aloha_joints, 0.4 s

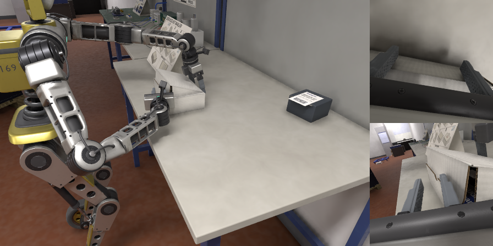R joints 12 41 -30 106 -52 42 -88, 417 -63 87, 26 97 1, 96 -26 4, 30. L joints 82 -5 -85 42 -110 78 47, 610 -16 57, 26 0 -97, 0 -100 0, 110. Torso joints 405. Base. Camera 168 -1020 528, 30 80 -52, 93 -36 -1
[1.436, -0.081, -1.479, 0.728, -1.928, 1.357, 0.827, 1.00, 0.203, 0.713, -0.527, 1.843, -0.904, 0.735, -1.533, 0.27, 0.405, 0.000, 0.000, 0.000]

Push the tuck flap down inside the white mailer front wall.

[1.522, 0.020, -1.483, 0.989, -1.977, 1.398, 0.982, 1.00, 0.038, 0.828, -0.378, 1.900, -0.788, 0.811, -1.594, 0.28, 0.405, 0.000, 0.000, 0.000]
